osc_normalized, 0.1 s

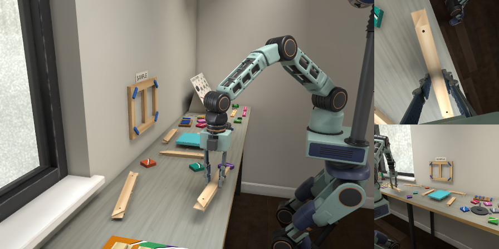R 393 485 873, -1 1 -100, -100 1 1, 33. Base. Camera 136 1429 1362, 34 -90 -28, -93 -36 1

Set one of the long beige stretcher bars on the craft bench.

[-0.021, 0.044, -0.009, 0.004, -0.001, 0.066, 0.65, 0.000, 0.000, 0.000]
